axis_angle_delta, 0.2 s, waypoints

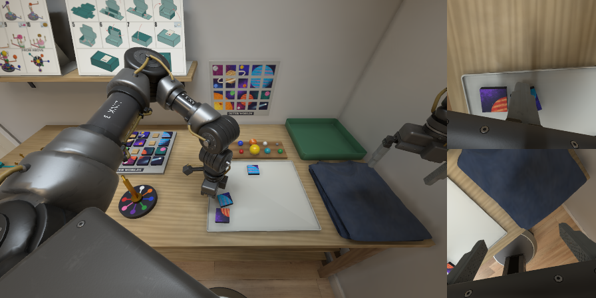R 589 -232 271, 0 0 -100, 0 -100 0, 110. L 397 238 69, -2 11 -99, 97 22 1, 0. Base. Head 29 43. Camera 123 40 608, 64 35 -68, 48 -88 0

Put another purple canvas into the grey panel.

right position: 0.0 0.0 0.0
left position: -2.3 -4.7 -1.6; rotation: -0.44 -0.08 0.89 10.6; gripper: 0.0
base: 0.0 0.0 0.0
